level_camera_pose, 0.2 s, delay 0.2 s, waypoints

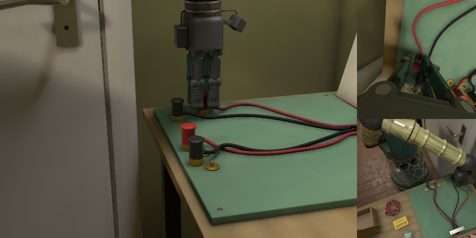R 40 287 874, 1 100 0, 18 0 -98, 19. Camera 323, -1 36 93, 100 2 0
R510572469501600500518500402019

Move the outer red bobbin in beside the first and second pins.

R509566466501600500518500402008
